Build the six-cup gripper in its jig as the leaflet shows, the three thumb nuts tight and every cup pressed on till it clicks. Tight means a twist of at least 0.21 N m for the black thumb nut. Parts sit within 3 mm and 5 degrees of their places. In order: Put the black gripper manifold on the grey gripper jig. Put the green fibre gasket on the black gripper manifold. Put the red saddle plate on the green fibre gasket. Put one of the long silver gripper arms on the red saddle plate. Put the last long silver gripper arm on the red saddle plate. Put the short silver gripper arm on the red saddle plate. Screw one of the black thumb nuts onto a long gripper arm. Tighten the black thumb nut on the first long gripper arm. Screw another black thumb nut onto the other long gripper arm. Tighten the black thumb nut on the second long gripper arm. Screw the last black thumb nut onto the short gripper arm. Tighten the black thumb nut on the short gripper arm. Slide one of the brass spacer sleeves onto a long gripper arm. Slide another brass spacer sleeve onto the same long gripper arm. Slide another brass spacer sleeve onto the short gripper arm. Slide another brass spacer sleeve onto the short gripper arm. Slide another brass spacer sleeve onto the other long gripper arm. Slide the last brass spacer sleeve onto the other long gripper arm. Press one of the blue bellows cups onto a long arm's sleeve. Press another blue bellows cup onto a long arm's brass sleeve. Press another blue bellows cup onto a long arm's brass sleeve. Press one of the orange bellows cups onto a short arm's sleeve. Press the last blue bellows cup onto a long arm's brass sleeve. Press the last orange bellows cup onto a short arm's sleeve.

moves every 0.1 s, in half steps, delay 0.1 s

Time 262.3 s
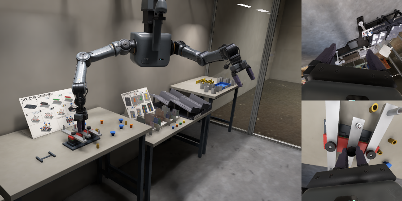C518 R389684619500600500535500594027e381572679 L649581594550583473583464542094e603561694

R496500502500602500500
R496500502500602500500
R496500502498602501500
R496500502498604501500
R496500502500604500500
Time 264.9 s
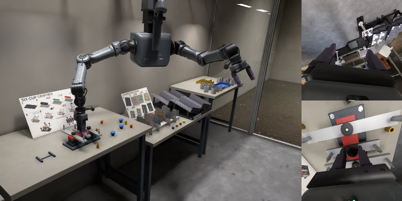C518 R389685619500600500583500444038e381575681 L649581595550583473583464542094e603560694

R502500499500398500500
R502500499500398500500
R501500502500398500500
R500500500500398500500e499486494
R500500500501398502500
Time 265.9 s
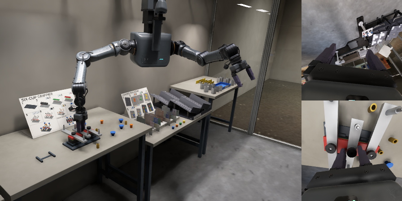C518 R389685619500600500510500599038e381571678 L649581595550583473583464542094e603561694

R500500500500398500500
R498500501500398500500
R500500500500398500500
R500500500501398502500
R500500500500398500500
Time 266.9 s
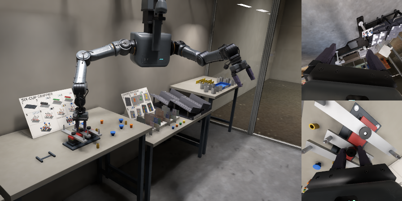C518 R389685619500600500402500481038e381569677 L649581595550583473583464542094e603561694

R500500500500398500500
R500500500500398500500
R500500500500422500500e502490495
R500500500500464500500
hold
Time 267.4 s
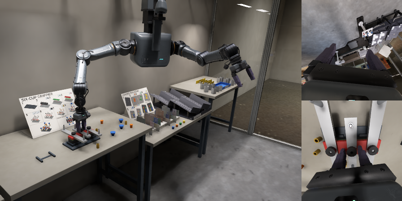C518 R389685619500600500455500411038e381568676 L649581595550583473583464542094e603561694

hold
hold
R500500500500500500462
hold
hold
hold
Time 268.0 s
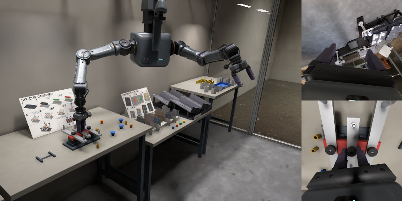C518 R389685619500600500458500409027e381567676 L649581595550583473583464542094e603561694

hold
hold
R500500500500524500500
R500500500500566500500
R500500500500592500500
R500500500500600500500
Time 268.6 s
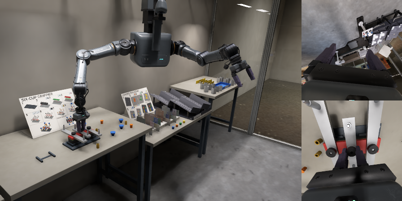C518 R389685619500600500438500422027e381568676 L649581595550583473583464542094e603561694

R499500498500602500500
R499500498500602500500
R499500498498602501500
R497500499498602501500
R497500499500602500500
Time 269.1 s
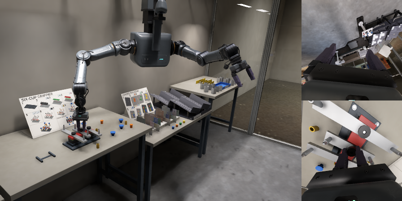C518 R389685619500600500401500517027e381570677 L649581595550583473583464542094e603561694

R497500499500602500500
R497500499498604501500
R497500499498604501500
R496500500498602501500
R496500500498602501500
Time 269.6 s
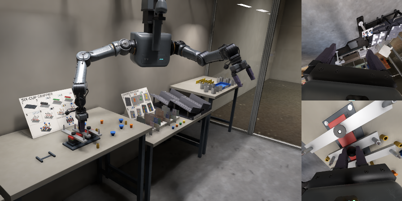C518 R390685619500600500451500587027e381571678 L649581595550583473583464542094e603561694

R496500500498602501500
R496500500498602501500
R496500500498602501500e498498501
R495500503498602501500
R495500503498602501500
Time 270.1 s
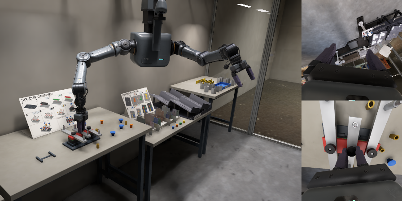C518 R390685619500600500545500589027e381572678 L649581595550583473583464542094e603561694

R495500503500602500500
R495500503500602500500
R497500504500602500500
R497500504500602500500
R497500504500602500500
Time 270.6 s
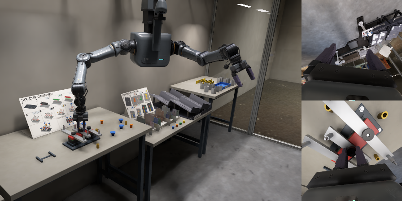C518 R389685619500600500600500502027e381574680 L649581594550583473583464542094e603561694

R497500504500602500500
R497500504500602500500
R499500503500602500500
R499500503500602500500
R499500503500578500500
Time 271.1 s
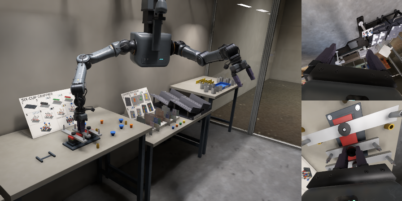C518 R389685619500600500558500418027e381577681 L649581594550583473583464542094e603561694

R499500503500538500500e499496498
hold
hold
hold
R501500502500500500511
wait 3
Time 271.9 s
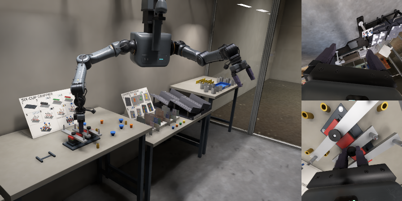C518 R389685619500600500534500406027e381577681 L649581594550583473583464542094e603561694

hold
hold
R500500500500476500500
R500500500500434500500
R500500500500406500500
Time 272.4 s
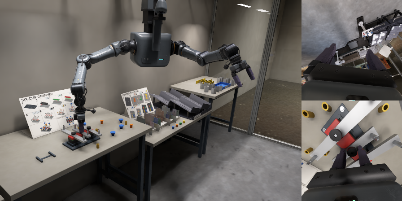C518 R389685619500600500547500412038e381576681 L649581595550583473583464542094e603561694

R499498498500400500500
R499500498500398500500
R500500500500398500500
R501500502501398502500
R502500499500398500500
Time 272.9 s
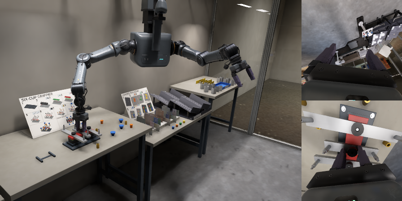C518 R389685619500600500598500480038e381574680 L649581595550583473583464542094e603561694

R502500499500398500500
R500500500500398500500
R500500500500398500500
R499500498500398500500
R498500501501398502500
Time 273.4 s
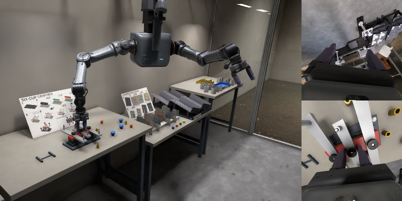C518 R389685619500600500564500577038e381573679 L649581595550583473583464542094e603561694

R500500500501398502500
R500500500500398500500
R500500500500398500500
R500500500500398500500
R502500499500398500500
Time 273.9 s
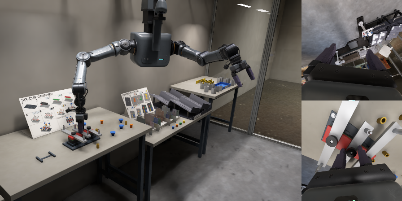C518 R389685619500600500471500596038e381571678 L649581595550583473583464542094e603561694

R500500500500398500500
R498500501500398500500e500488496
R500500500500398500500
R500498500500400500500
R501500502500398500500
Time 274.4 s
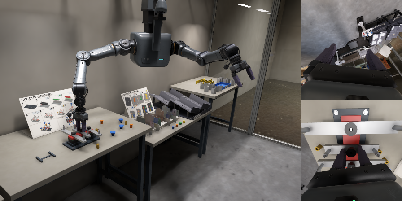C518 R389685619500600500404500530038e381569677 L649581595550583473583464542094e603561694

R499500498500398500500
R499500498500398500500
R500500500500398500500
R500500500500398500500
R500500500501398502500
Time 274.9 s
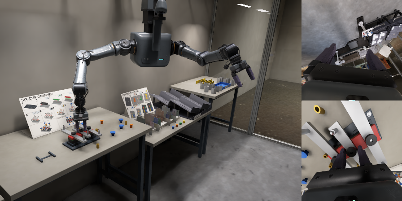C518 R389685619500600500417500445038e381569676 L649581595550583473583464542094e603561694

R500500500500422500500
R501500502500464500500
hold
hold
hold
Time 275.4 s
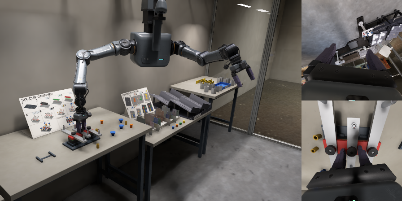C518 R389685619500600500458500409038e381568676 L649581595550583473583464542094e603561694

R500500500500500500462
hold
hold
hold
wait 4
R500500500500524500500
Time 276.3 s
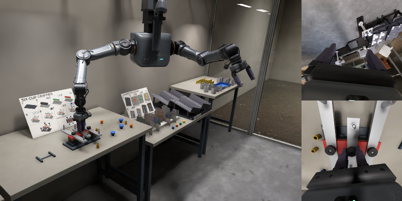C518 R389685619500600500458500409027e381568676 L649581595550583473583464542094e603561694

R500500500500566500500
R500500500500594500500
R500500500500600500500
R500500500499602498500
R497500499499602498500
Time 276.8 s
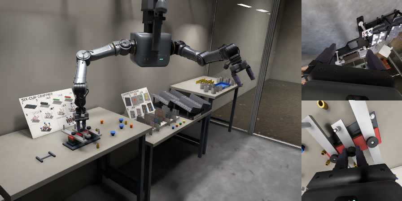C518 R389685619500600500409500460027e381569677 L649581595550583473583464542094e603561694

R497500499500602500500
R497500499500602500500e501498497
R497500499498604501500
R497500499498604501500
R497500499500602500500
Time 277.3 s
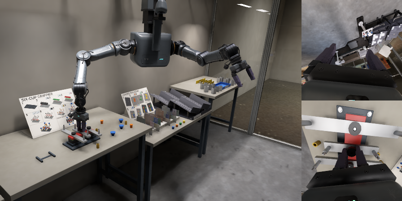C518 R389685619500600500411500545027e381570677 L649581595550583473583464542094e603561694

R497500499498602501500
R496500500498602501500
R496500500500602500500
R496500500498602501500
R496500500498602501500
